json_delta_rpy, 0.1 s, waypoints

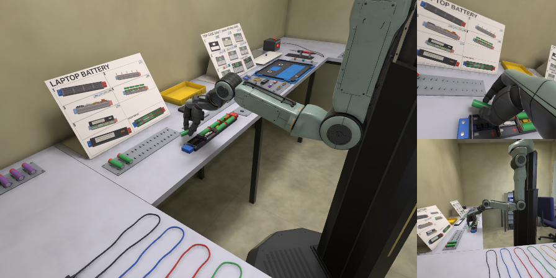R 451 -328 820, 31 1 -95, 30 -95 8, 3, tips 19 40 149, 21 71 150, 9 54 76, -14 52 68. Base. Camera 509 555 1334, -13 -84 -54, -99 16 -2

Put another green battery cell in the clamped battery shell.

{"arm": {"position": {"x": -26.7, "y": -7.0, "z": -0.1}, "rotation": {"roll": -1.1, "pitch": -0.2, "yaw": 8.0}, "grip": 0.00, "thumb": {"thumb_x": 1.9, "thumb_y": 14.9, "thumb_z": -4.8}, "index": {"index_x": 1.9, "index_y": -13.6, "index_z": -4.7}, "middle": {"middle_x": -0.1, "middle_y": -0.3, "middle_z": 0.2}, "ring": {"ring_x": 0.0, "ring_y": 0.1, "ring_z": 0.0}}, "base": {"forward": 0.0, "left": 0.1, "turn_left": 0.0}}
